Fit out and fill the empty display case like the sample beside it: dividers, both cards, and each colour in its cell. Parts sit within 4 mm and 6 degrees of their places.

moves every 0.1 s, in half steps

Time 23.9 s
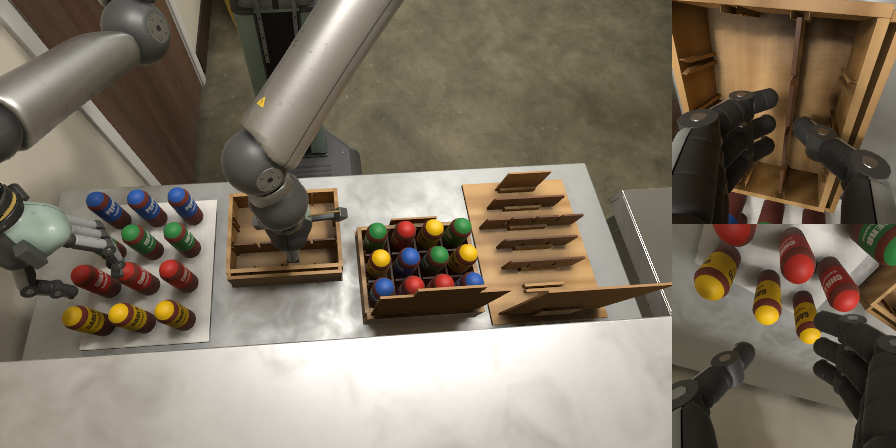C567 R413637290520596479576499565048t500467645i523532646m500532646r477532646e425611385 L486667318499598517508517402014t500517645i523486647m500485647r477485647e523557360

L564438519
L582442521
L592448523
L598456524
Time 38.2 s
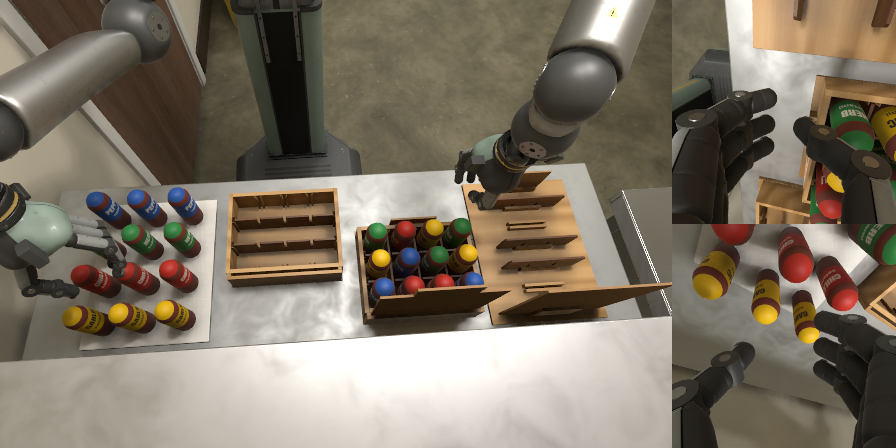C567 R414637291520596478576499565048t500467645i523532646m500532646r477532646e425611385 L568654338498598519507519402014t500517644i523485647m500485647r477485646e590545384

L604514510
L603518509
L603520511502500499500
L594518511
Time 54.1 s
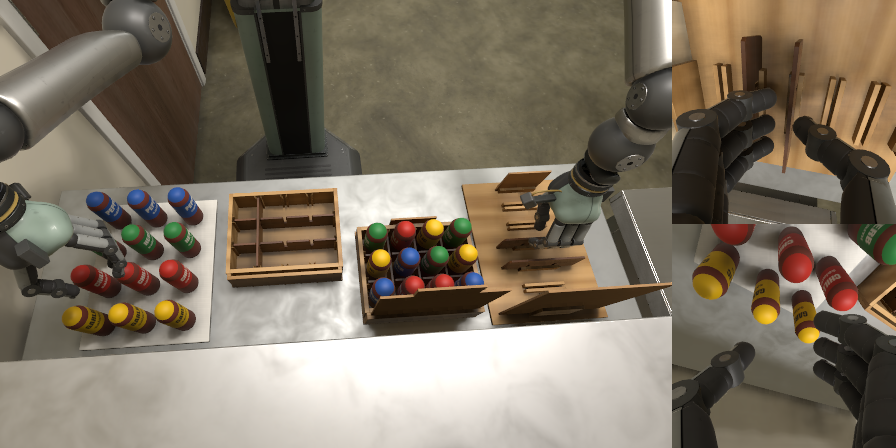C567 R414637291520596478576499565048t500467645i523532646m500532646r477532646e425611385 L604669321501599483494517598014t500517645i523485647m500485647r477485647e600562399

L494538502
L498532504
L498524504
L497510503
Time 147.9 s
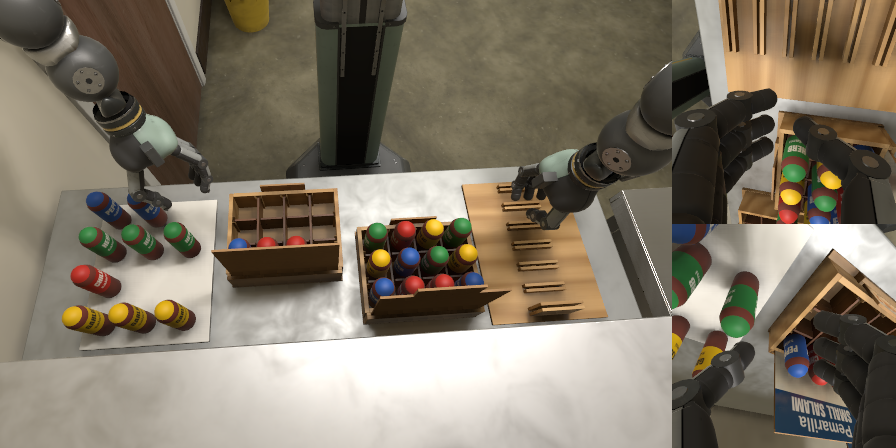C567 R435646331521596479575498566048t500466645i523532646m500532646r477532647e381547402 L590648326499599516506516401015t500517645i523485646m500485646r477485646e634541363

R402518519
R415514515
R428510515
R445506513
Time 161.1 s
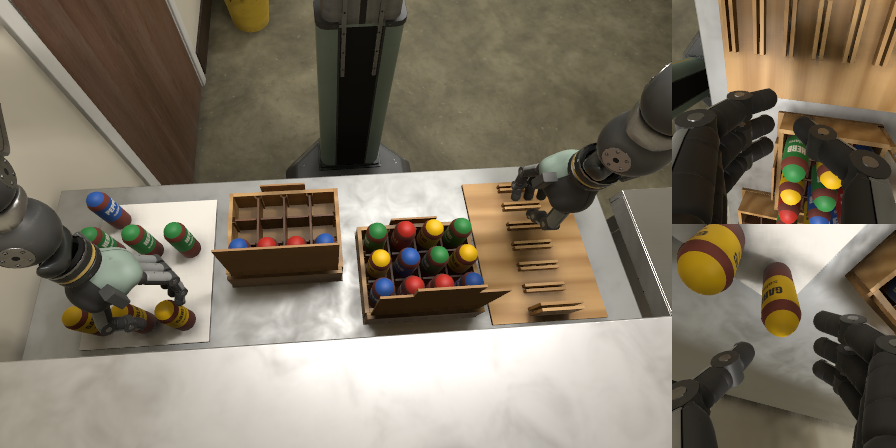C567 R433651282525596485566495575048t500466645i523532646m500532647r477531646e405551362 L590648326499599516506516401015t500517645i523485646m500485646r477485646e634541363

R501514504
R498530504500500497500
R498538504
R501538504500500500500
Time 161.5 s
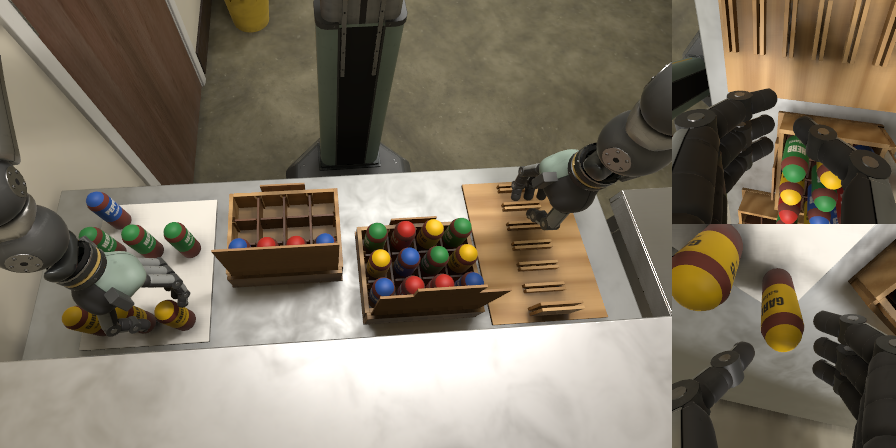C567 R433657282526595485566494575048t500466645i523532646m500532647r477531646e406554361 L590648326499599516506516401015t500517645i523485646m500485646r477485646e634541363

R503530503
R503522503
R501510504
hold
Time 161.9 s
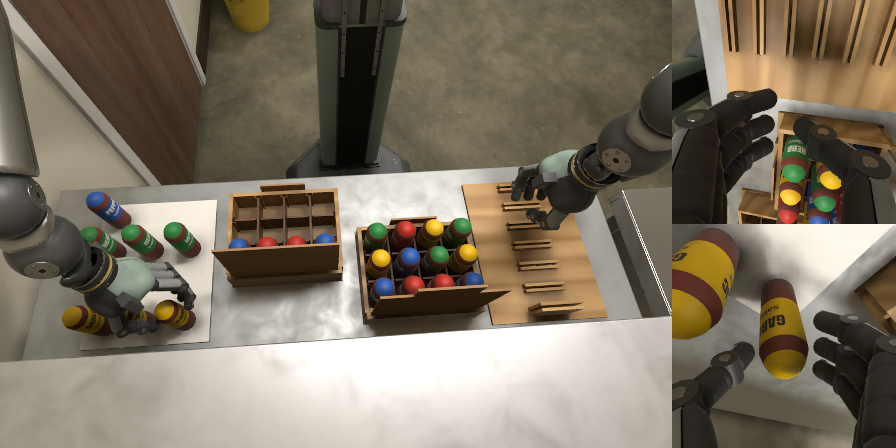C567 R433662282526596485566494575048t500466645i523532646m500532647r477531646e408557360 L590648326499599516506516401015t500517645i523485646m500485646r477485646e634541363

hold
R501498502
hold
Rt500502500i500499500m500498500r500499500
Rt500505500i500495500m500495500r500496500
R503498503m500495500
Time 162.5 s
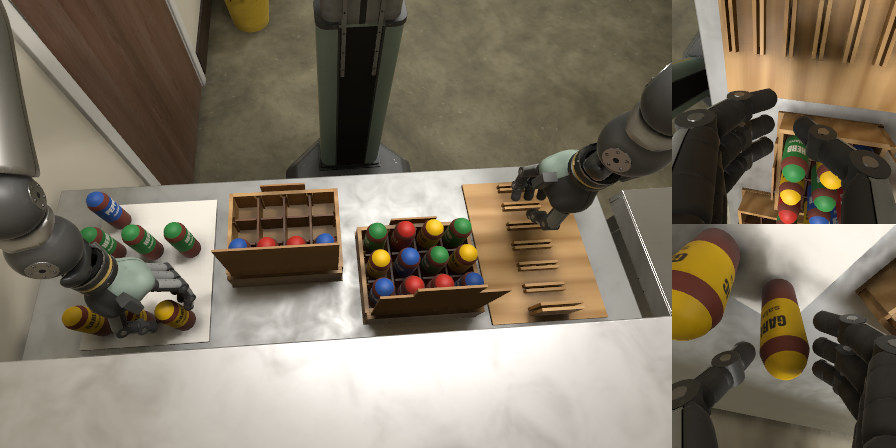C567 R433662282526595485566494575045t500468645i523531646m500530647r477530646e408557360 L590648326499599516506516401015t500517645i523485646m500485646r477485646e634541363

Rt500505500m500495500r500496500
Rt500505500i500496500m500495500r500496500
Rt500505500i500496500m500496500r500496500
Rt500502499i500499500m500499499r500500501
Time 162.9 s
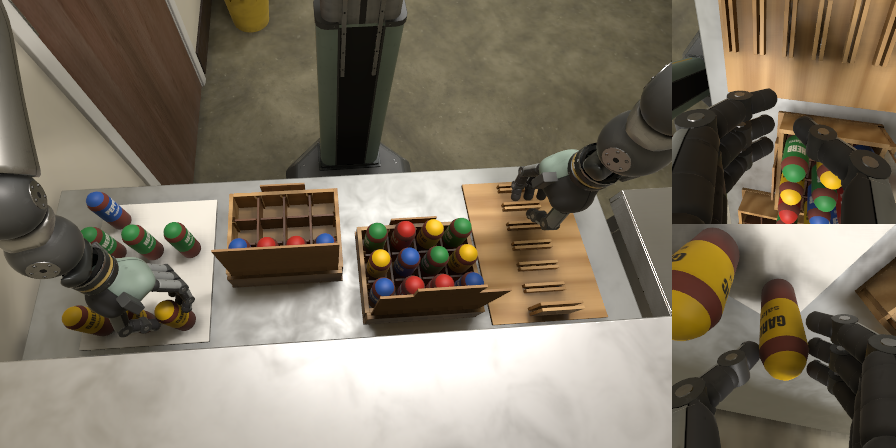C567 R433662282526595485566494575037t500472645i523525646m500527647r477525646e408557360 L590648326499599516506516401015t500517645i523485646m500485646r477485646e634541363

Rt500508498i500498500m500495499r500498500
Rt500514496i500495499m500492498r500495499
Rt500515495i500494498m500490497r500493498
Rt500515495i500493498m500487497r500493498
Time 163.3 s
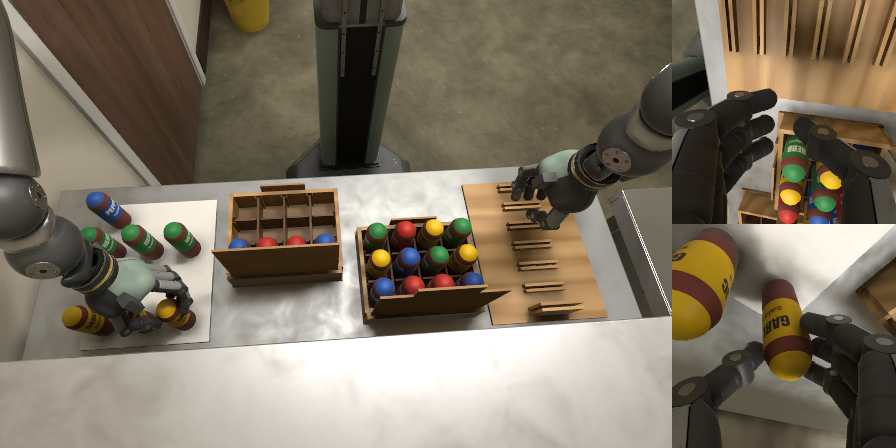C567 R433663282526595485566494575034t500477644i523520645m500529647r477520645e408557360 L590648326499599516506516401015t500517645i523485646m500485646r477485646e634541363

Rt500512497i500496499m500485497
R500494503t500510498r500498500
R502480506t500508498i500499500m500487497
R505464512t500507498m500488497r500501500
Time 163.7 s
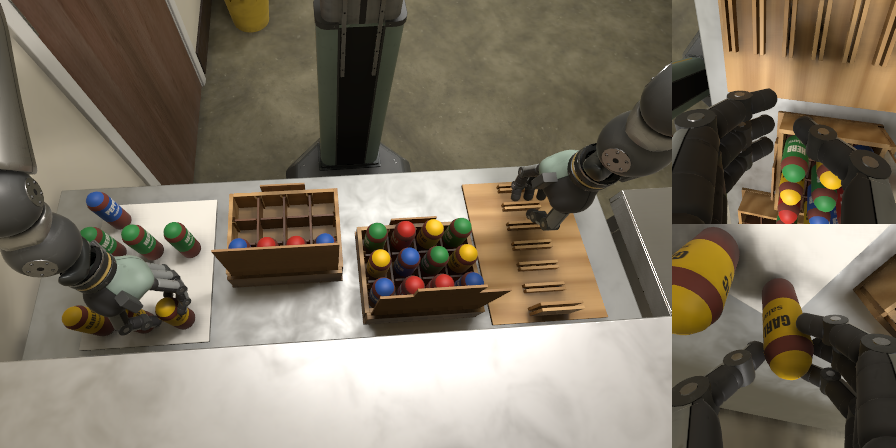C567 R434660282526595485566494575034t500477644i523519645m500529647r477518645e407557361 L590648326499599516506516401015t500517645i523485646m500485646r477485646e634541363

R507452526t500505499i500501501m500490498r500502501
R511448543t500504499i500503501m500491498r500503501
R520448562t500502499r500503501
R526450578t500502499m500492498
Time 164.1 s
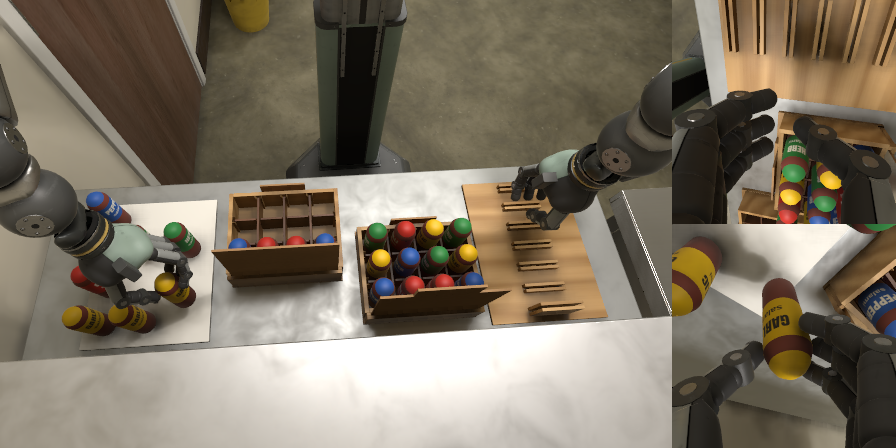C567 R436650293525595484566495575036t500475645i523521646m500529647r477521646e398551369 L590648326499599516506516401015t500517645i523485646m500485646r477485646e634540363

R531458587t500501499i500502500r500502500
R538468589500500500500t500503499m500490498r500501500e465482549
R546484587t500506499i500499500m500490498r500499500
R554496583t500510498i500497500m500489498r500497500
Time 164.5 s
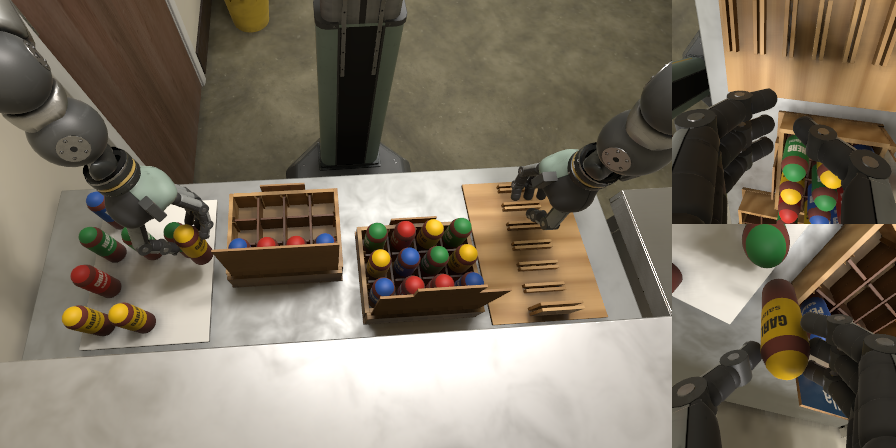C567 R445645312525596484566495575035t500474645i523522646m500527647r477522646e390548381 L590648326499599516506516401015t500517645i523485646m500485646r477485646e634540363

R556502573t500511497r500497499
R555502561
R551502540t500508498m500490498r500499500
R546504526t500505499i500501500m500491498r500501500
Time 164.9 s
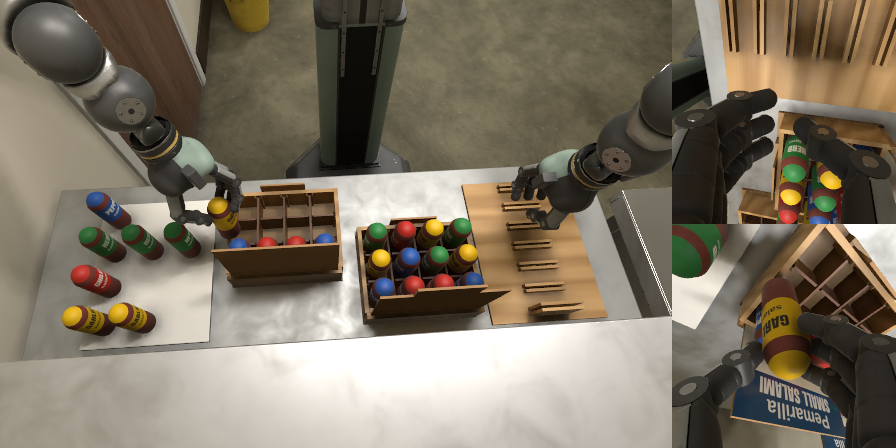C567 R456646323525596484566495575035t500476645i523519646m500528648r477519645e388549384 L590648326499599516506516401015t500517645i523485646m500485646r477485646e634540363

R536508514t500503499i500502500r500502501
R522508507m500492498
R510504505t500502500i500502501r500502501
hold
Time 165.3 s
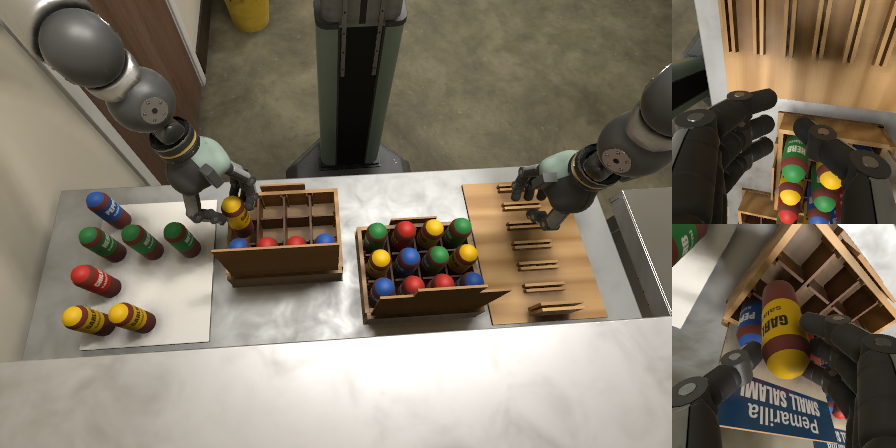C567 R460648324525596485566495575036t500474645i523521646m500527647r477521646e390550381 L590648326499599516506516401015t500517645i523485646m500485646r477485646e634540363

Rt500504499i500501500m500492498r500501500
hold
R501500502t500504499m500493499
R502508499
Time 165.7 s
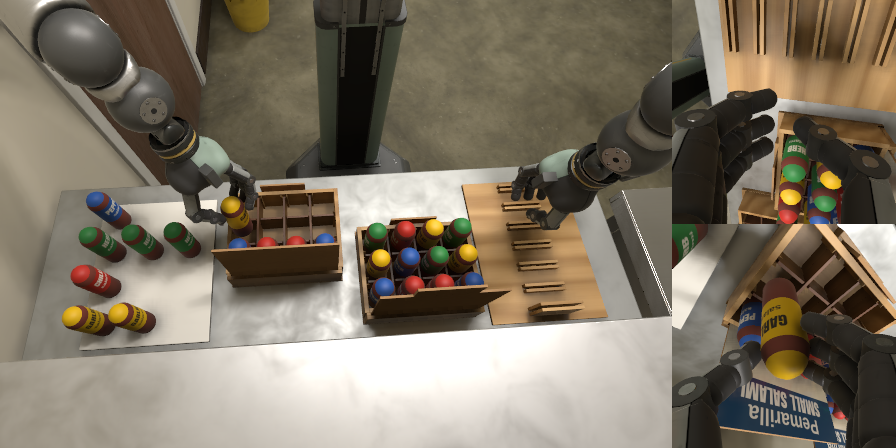C567 R459648324525596485566495575036t500474645i523522646m500527647r477522646e390550381 L590648326499599516506516401015t500517645i523485646m500485646r477485646e634540363

R502518499t500505499m500492498
R502528499
R500536500m500493498
R500540503
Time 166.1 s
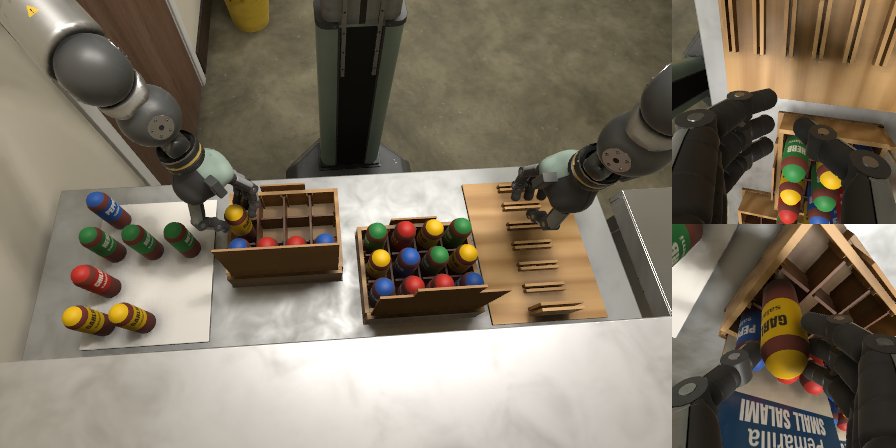C567 R459655323525596485566495575035t500474645i523522646m500527647r477522646e391553380 L590648326499599516506516401015t500517645i523485646m500485646r477485646e634540363

R501538504e511514485
R503530503e509510486
R501520502e508510491
R500512503e506504492
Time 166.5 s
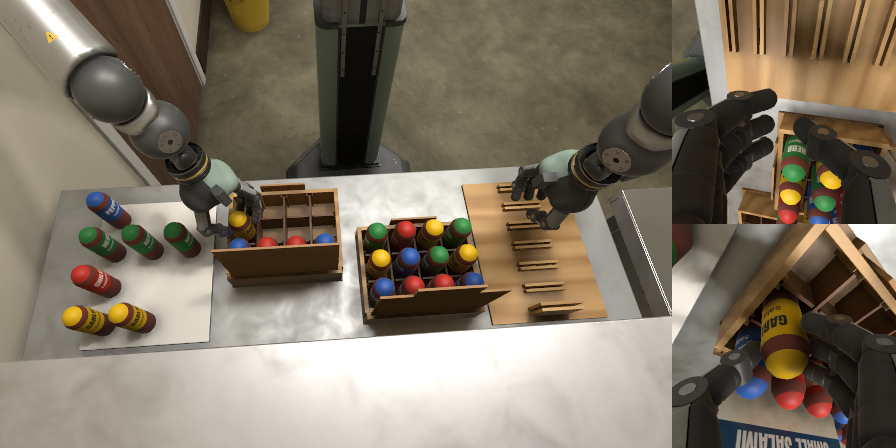C567 R460662323525596485566494575036t500474645i523522646m500527647r477522646e392555378 L590648326499599516506516401015t500517645i523485646m500485646r477485646e634540363

R501504502
hold
hold
hold
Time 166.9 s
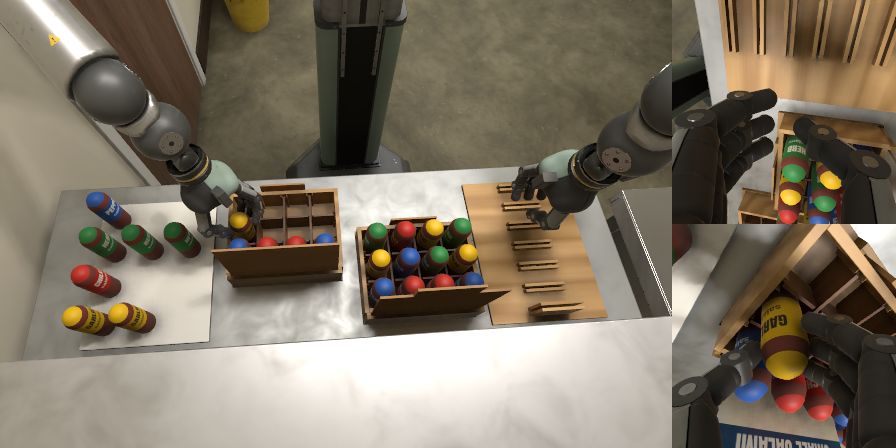C567 R460662323525596485566495575036t500474645i523522646m500527647r477522646e393555377 L590648326499599516506516401015t500517645i523485646m500485646r477485646e634541363

R498498504
R497498505
hold
hold
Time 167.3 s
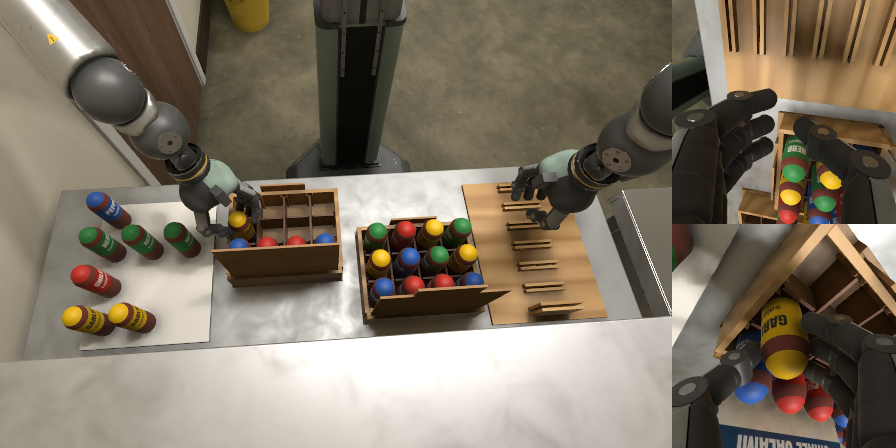C567 R459663324525596485566495575036t500474645i523522646m500527647r477522646e392555378 L590648326499599516506516401015t500517645i523485646m500485646r477485646e634541363

hold
R501498502t500502499m500496499
R501500502t500499500m500499500
Ri500501500m500501500r500501500
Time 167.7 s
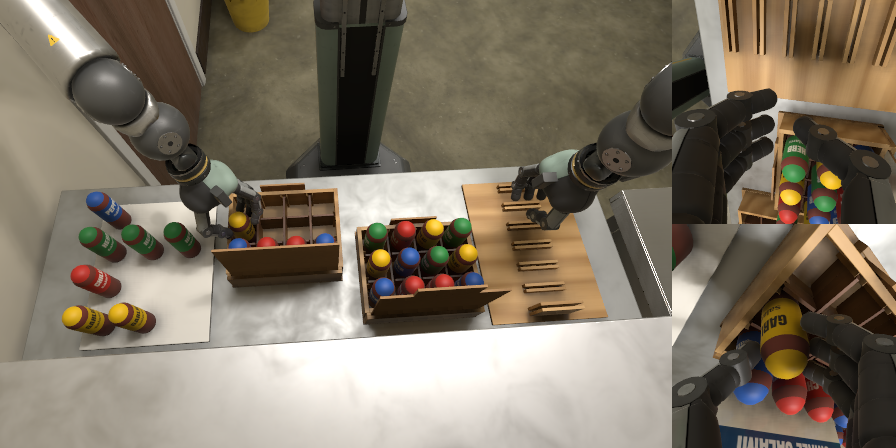C567 R459663323525596485566495575037t500473645i523522646m500527647r477522646e392555378 L590648326499599516506516401015t500517645i523485646m500485646r477485646e634541363

hold
Rt500499500i500502500m500501500r500502500
R500496503i500502500m500501500r500502500
R500482503t500494500i500505500m500505500r500506500
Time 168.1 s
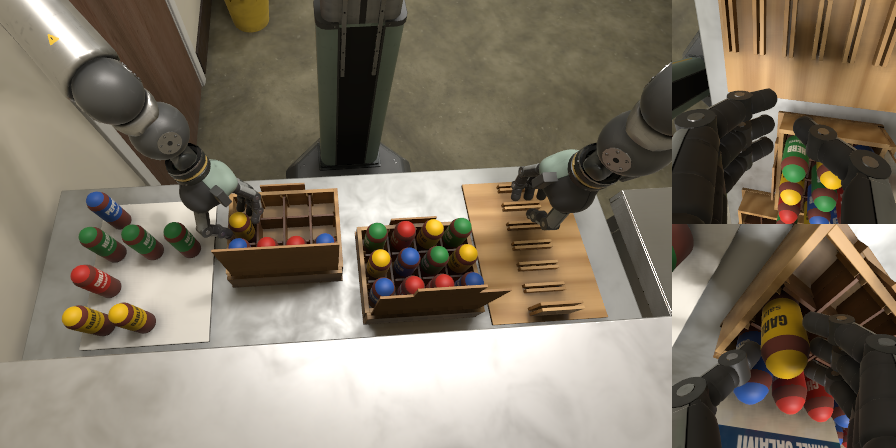C567 R459663324525596485566495575039t500472646i523524646m500529647r477523646e392555378 L590648326499599516506516401015t500517645i523485646m500485646r477485646e634541363

R500470503t500494499i500508500m500506499r500508500
R494468502m500504499
R485472505m500500499
R471470507t500499500m500499500r500502500
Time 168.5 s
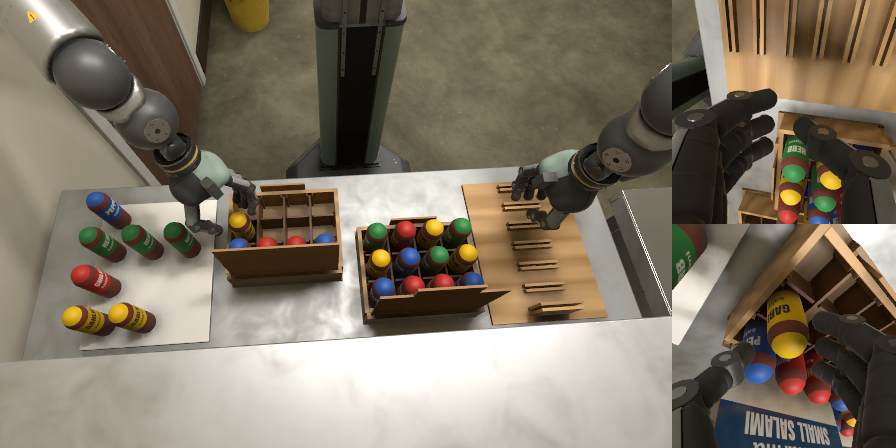C567 R457656324525596485566495575049t500466645i523531646m500533647r477531646e390553381 L590648326499599516506516401015t500517645i523485646m500485646r477485646e634541363

R458466510
R440466513
R425470515i500501501
R412478518
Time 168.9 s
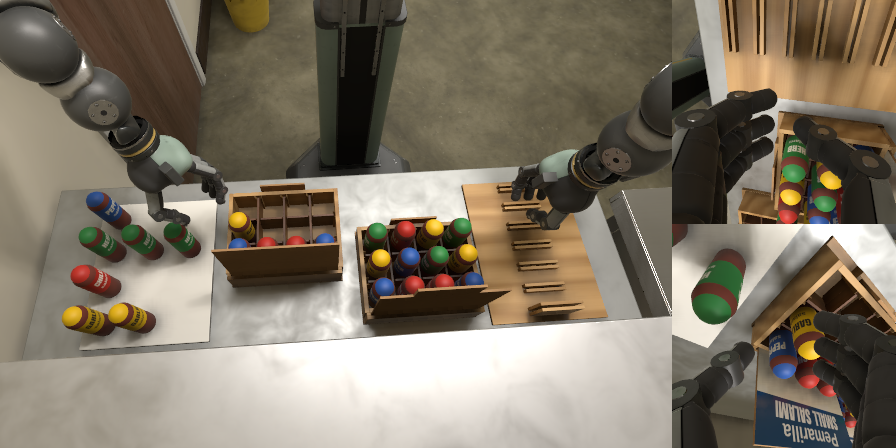C567 R442649326525595484566495575049t500466645i523532646m500532647r477532646e385549391 L590648326499599516506516401015t500517645i523485646m500485646r477485646e634541363

R404488517500502500500
R399496519
R398500520
R402500519
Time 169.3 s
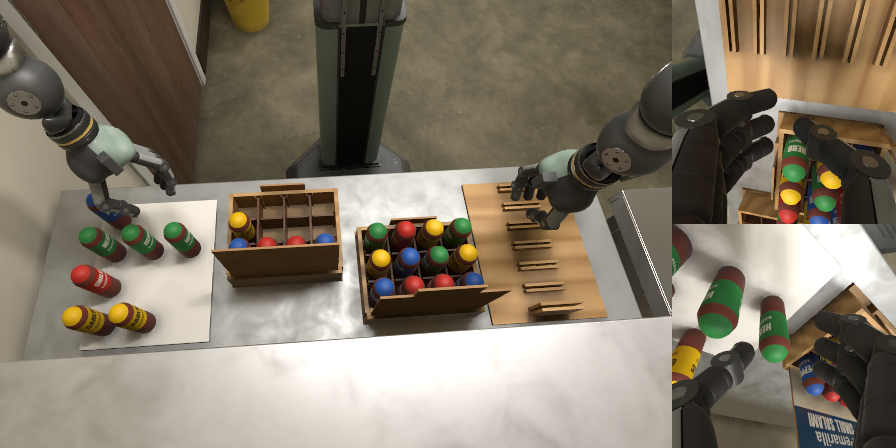C567 R420649330526595484566494575048t500466645i523533647m500532647r477532646e380547404 L590648326499599516506516401015t500517645i523485646m500485646r477485646e634541363

R401500517
R408500516
R415500515
R430500514
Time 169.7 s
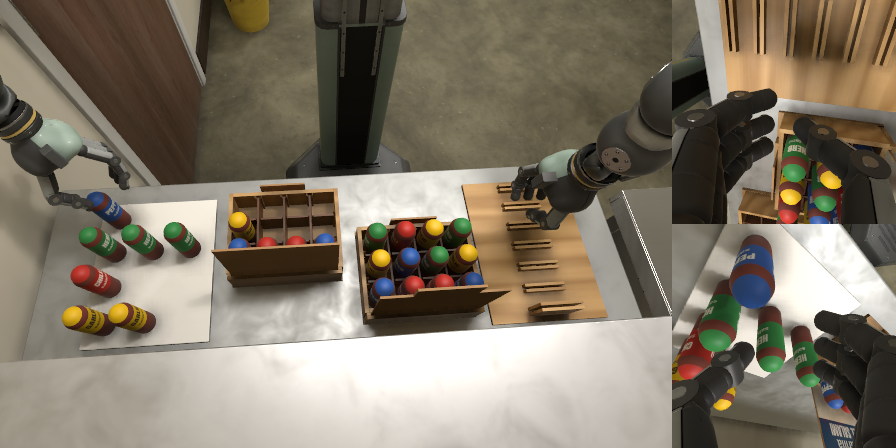C567 R400649333526595484566495575048t500466645i523532647m500532647r477532646e379546411 L590648326499599516506516401015t500517645i523485646m500485646r477485646e634541363

R443502510
R461504507
R476504505
R490502504
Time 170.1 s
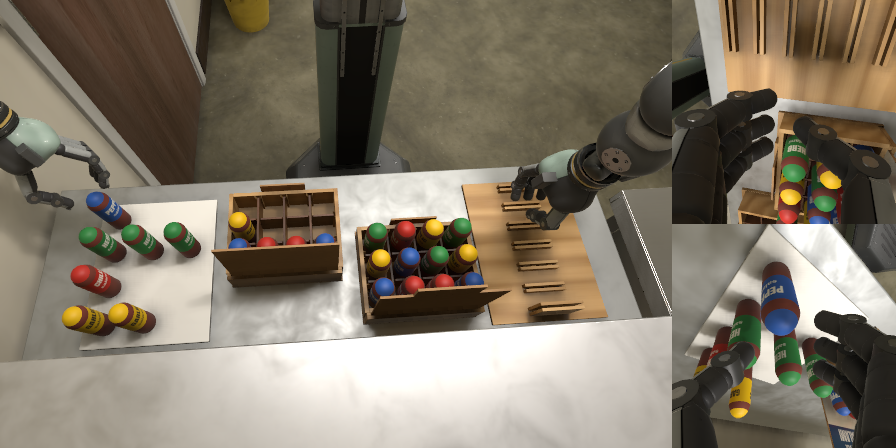C567 R392650333526595484566495575048t500466645i523532647m500532647r477532646e379546412 L590648326499599516506516401015t500517645i523485646m500485646r477485646e634541363

hold
hold
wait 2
R503514503
R504532502498498501500
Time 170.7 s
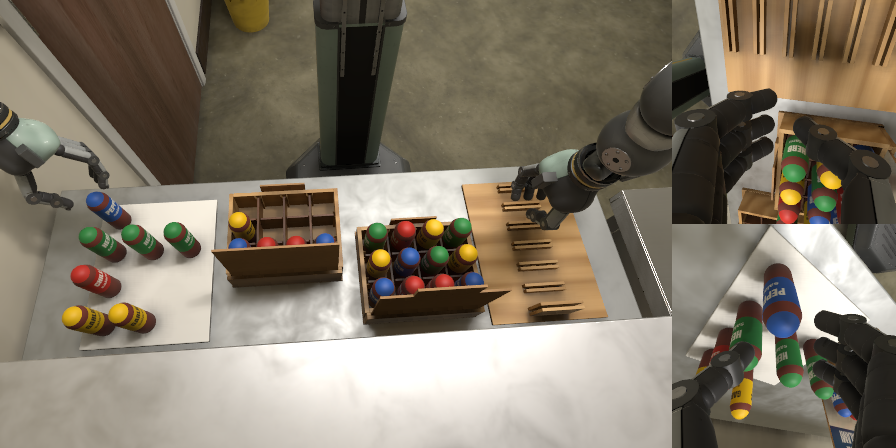C567 R392652334525595484566495575048t500466645i523532647m500532647r477532646e379546411 L590648326499599516506516401015t500517645i523485646m500485646r477485646e634541363

R504540502
R503540503
R501532502
R503524503
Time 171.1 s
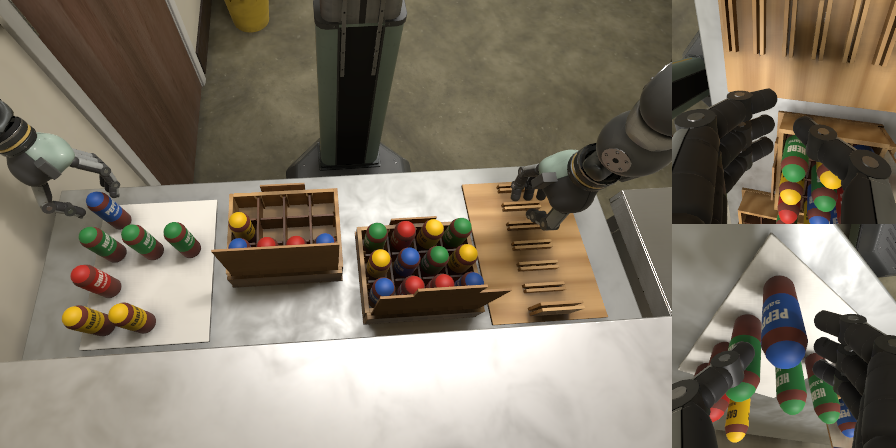C567 R392660334525596484566495575048t500466645i523532647m500532647r477532646e380548408 L590648326499599516506516401015t500517645i523485646m500485646r477485646e634541363

R503512503
hold
hold
Rt500502500i500498500m500498500r500499500
R501498502t500505500i500494500m500495500r500495500
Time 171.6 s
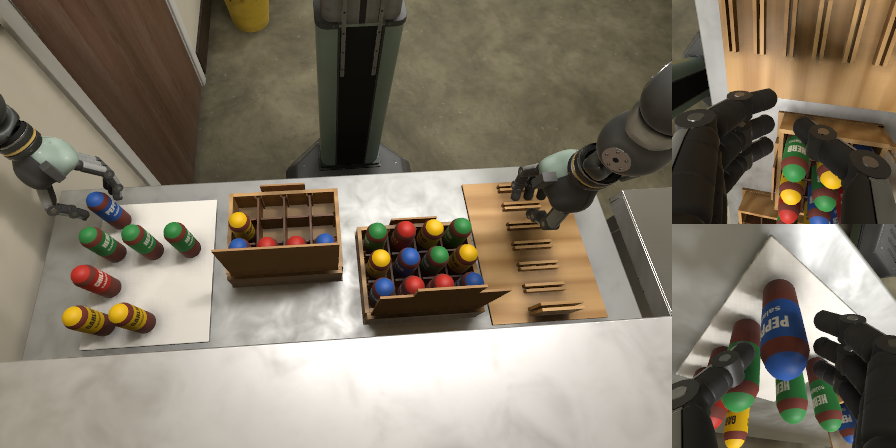C567 R392663333525595484566495575047t500467645i523532647m500532647r477531646e380549407 L590648326499599516506516401015t500517645i523485646m500485646r477485646e634541363

Rm500495500
Rt500505500i500494500m500495500r500495500
R503498503t500505500i500495500m500495500r500495500
Rt500502500i500499500m500499500r500499500
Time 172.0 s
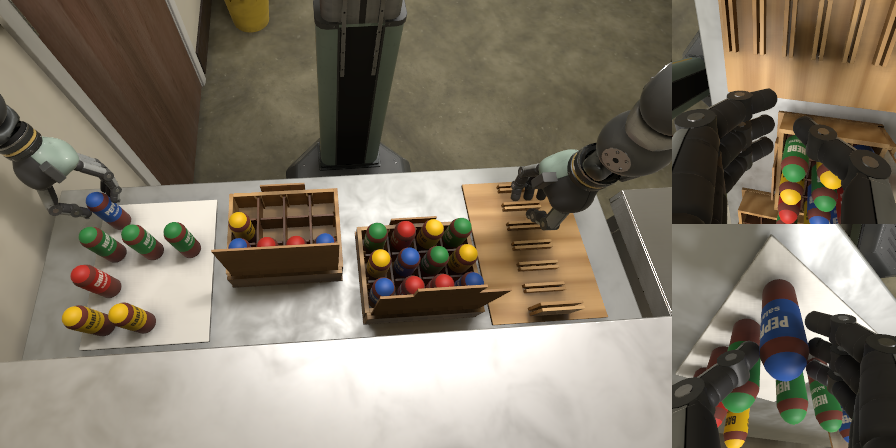C567 R392663333525595484566495575037t500472645i523525647m500527647r477525646e380549407 L590648326499599516506516401015t500517645i523485646m500485646r477485646e634541363

Rt500505499i500498499m500497499r500499500
Rt500510497i500495498m500494498r500497499
Rt500516495i500492498m500491498r500493499
Rr500494498
Ri500494499m500487497r500494499
